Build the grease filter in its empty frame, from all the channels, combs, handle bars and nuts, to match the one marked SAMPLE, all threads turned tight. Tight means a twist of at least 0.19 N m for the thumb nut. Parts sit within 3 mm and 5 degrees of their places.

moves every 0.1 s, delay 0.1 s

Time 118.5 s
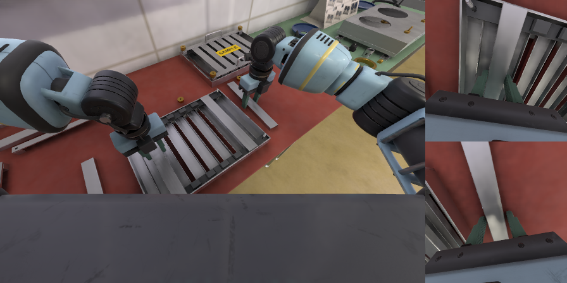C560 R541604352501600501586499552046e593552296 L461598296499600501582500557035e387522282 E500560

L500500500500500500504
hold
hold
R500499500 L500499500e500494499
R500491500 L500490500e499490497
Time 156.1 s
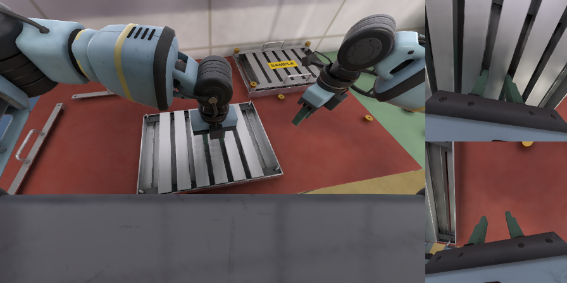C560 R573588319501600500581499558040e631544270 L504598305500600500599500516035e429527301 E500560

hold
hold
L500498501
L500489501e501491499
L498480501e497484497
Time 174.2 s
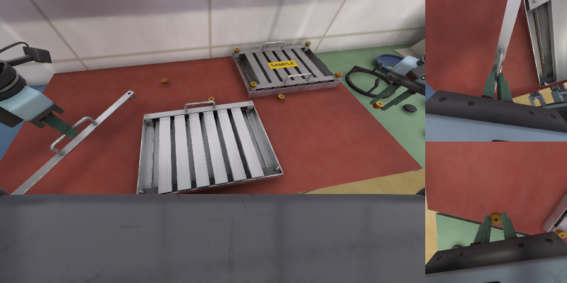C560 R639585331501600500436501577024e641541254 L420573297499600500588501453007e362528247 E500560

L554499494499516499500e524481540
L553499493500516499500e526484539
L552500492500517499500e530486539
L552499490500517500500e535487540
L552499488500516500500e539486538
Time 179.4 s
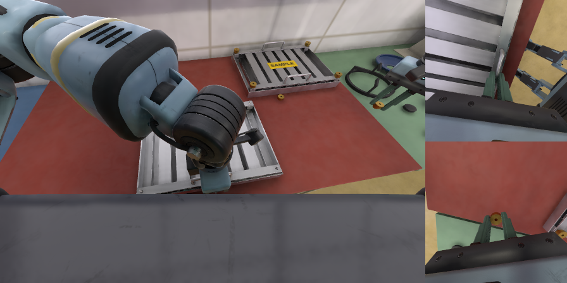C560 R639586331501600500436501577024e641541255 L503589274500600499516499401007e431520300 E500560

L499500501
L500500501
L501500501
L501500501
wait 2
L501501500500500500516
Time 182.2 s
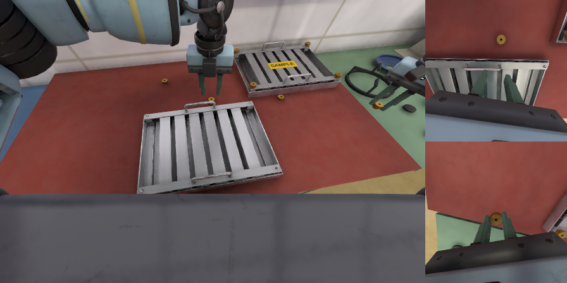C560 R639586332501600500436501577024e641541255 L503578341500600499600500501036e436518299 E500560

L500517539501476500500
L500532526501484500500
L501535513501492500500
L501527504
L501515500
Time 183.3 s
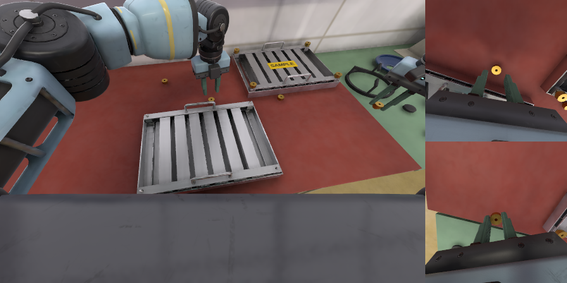C560 R639586332501600500436501577024e641541255 L503593356500600500594500533036e448530301 E500560

L501521499
L500523500
L500520500
L500513500
L500507499
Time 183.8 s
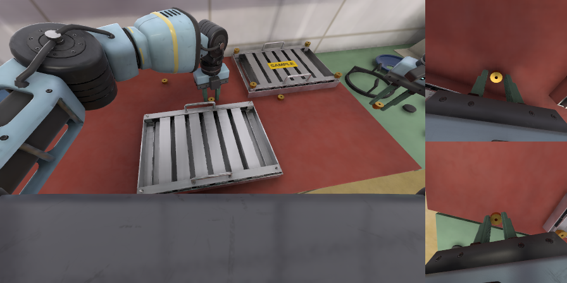C560 R639586332501600500436501577024e641541255 L503604355500600500594500533036e449536302 E500560

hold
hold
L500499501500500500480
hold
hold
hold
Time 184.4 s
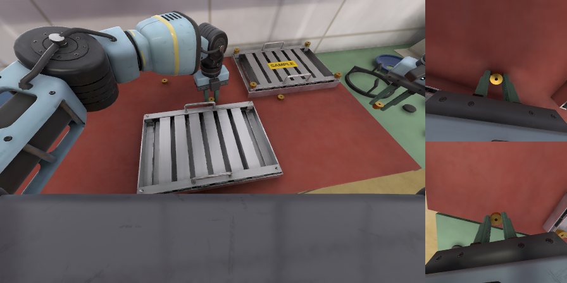C560 R639586332501600500436501577024e641541255 L503604356500600500594500533024e449536302 E500560

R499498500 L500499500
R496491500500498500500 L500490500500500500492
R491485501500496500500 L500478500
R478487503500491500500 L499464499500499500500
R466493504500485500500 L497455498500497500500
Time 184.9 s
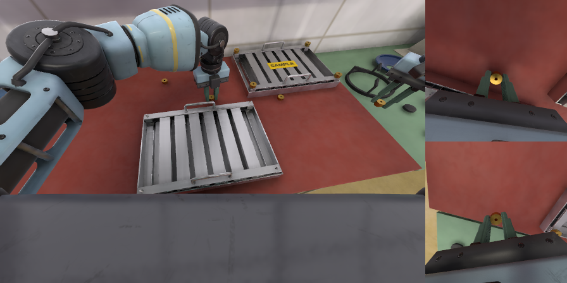C560 R637582332501600500434500575024e641540255 L503600356500600500595500533024e448533302 E500560

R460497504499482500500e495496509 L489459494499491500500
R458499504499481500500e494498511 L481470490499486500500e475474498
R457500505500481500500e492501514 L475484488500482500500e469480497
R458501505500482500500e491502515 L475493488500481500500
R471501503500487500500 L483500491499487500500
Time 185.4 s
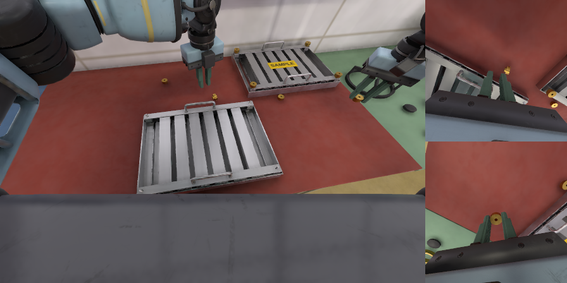C560 R616580334502600500413501550024e637540261 L496581352500600501586500550016e438520300 E500560

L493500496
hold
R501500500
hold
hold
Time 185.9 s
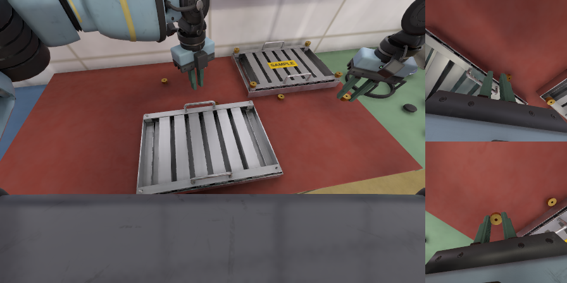C560 R609580335502600501408501540024e636540264 L491581349500600500580500560016e432519299 E500560

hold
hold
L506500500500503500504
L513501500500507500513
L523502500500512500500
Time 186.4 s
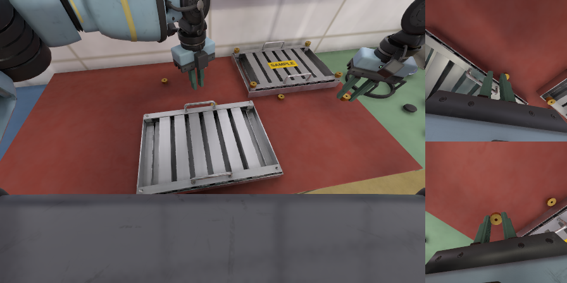C560 R609580335502600501408501540024e636540264 L492581349500600500581500559018e433519300 E500560

L529505499500516500508
L530513499500516500500
L527521500500514500500
R500500500 L517524500500509500500
L506521500
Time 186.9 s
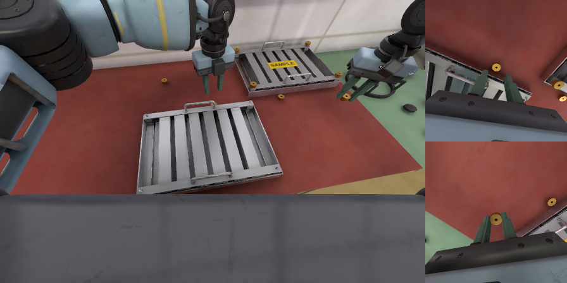C560 R609580335502600501408501540024e636540264 L506587349500600499593500536037e446525301 E500560

L500512500501501499500
hold
L500500500
hold
hold
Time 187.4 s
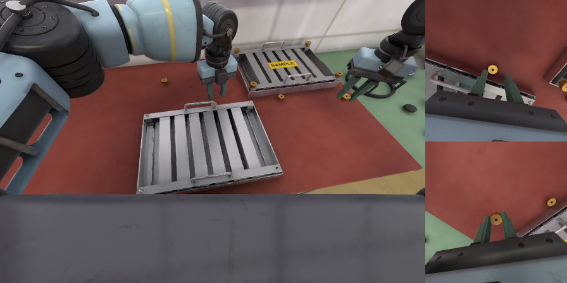C560 R609580335502600501408501540024e636540264 L507592349501600500595499533037e447528301 E500560

hold
L497506498
L495513496499499500500
L495520497
L497523498
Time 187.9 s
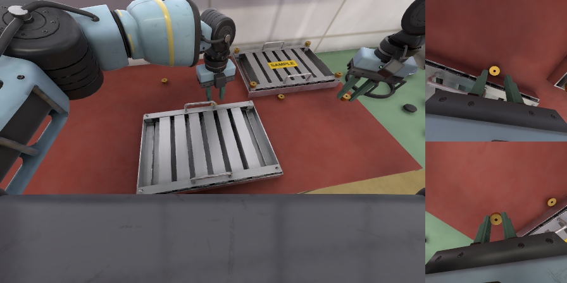C560 R609580335502600501408501540024e636540264 L506596348501600499594500533037e446529301 E500560

L498520499
L499513500
L500507500
hold
hold
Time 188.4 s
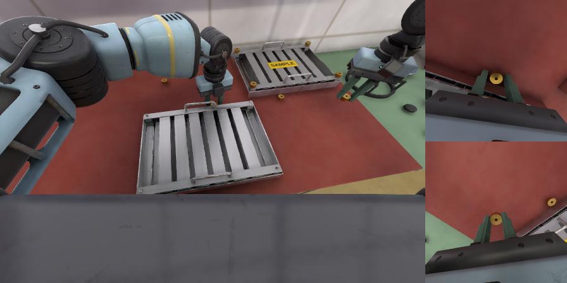C560 R609580335502600501408501540024e636540264 L506604348501600499594500534037e445533302 E500560

L500499500500500500479
hold
hold
hold
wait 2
R490500501500496500500 L500491500
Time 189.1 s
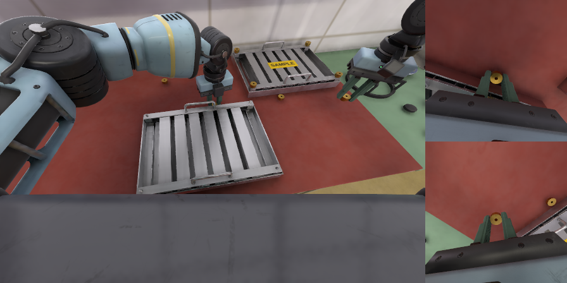C560 R609580335502600501408501540024e636540264 L506604348501600499594500534024e445533302 E500560

R479500502500491500500 L500480500
R466500504500485500500 L499467500
R456500505500480500500 L497459499500498500500
R449500505500477500500 L487458496500491500500
R447500506500477500500e478499525 L474465491500482500500
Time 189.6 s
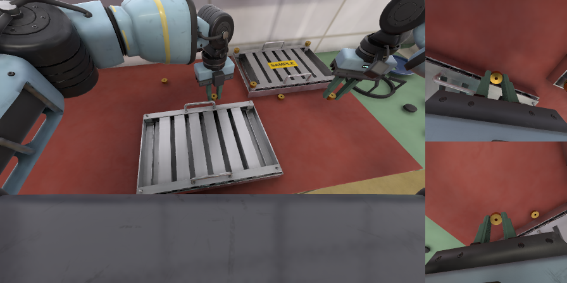C560 R596580337502600501402502520024e631540270 L505591348501600500594500535024e444526301 E500560

R446500506500477501500e476498525 L462479487500473500500
R446500506500477501500e473498526 L454492484499468500500
R447501506500477500500 L452499483499466500500e452487488
R448500506500477500500 L452500483499465501500e455487485
R448499506500477500500 L451500482499465501500e456487482
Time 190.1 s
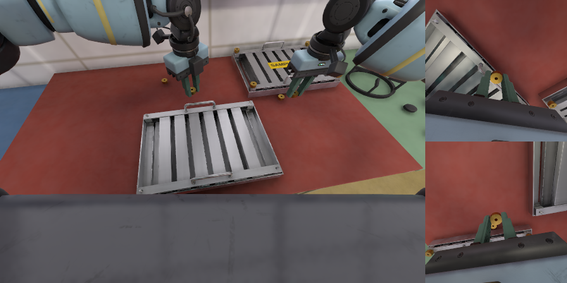C560 R567580340502600501403502476024e618540283 L485581341501600500566499575024e422516297 E500560

R448500506500477500500 L451500482499465500500
R451506505500478500500 L451500483500465500500
R458513504500481501500 L452501484500466501500
R474517503500489501500 L456506485500468501500
R490517501500496500500 L463512486499472500500
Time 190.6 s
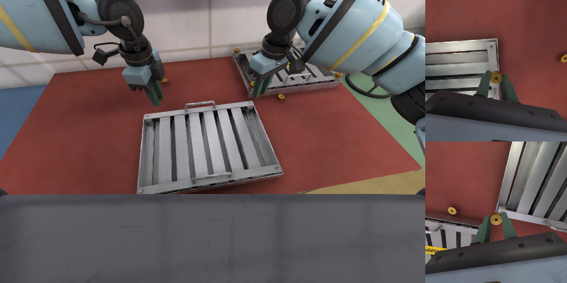C560 R541583343501600500420501439024e600541294 L459581332500600501507499600024e398512286 E500560

R499511500500499500500 L478516491499483500500
R500504500 L491516497
L499511500500499501500
hold
R500499500
